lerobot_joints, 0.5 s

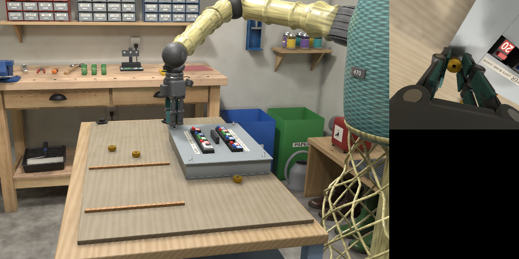R joints 108 64 55 112 -89 -70 -143, 662 -381 98, 0 1 -100, -14 99 1, 23. Torso joints 745. Base. Camera 1054 1020 528, -30 -90 -31, -95 31 2
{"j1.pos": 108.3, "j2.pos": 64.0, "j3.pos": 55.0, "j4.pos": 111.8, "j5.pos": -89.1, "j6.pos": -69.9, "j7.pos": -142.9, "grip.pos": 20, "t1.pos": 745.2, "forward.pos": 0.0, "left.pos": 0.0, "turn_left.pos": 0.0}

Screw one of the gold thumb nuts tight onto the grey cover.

{"j1.pos": 107.8, "j2.pos": 63.8, "j3.pos": 54.6, "j4.pos": 111.6, "j5.pos": -89.6, "j6.pos": -69.1, "j7.pos": -142.8, "grip.pos": 12, "t1.pos": 745.2, "forward.pos": -0.1, "left.pos": 0.0, "turn_left.pos": 0.0}
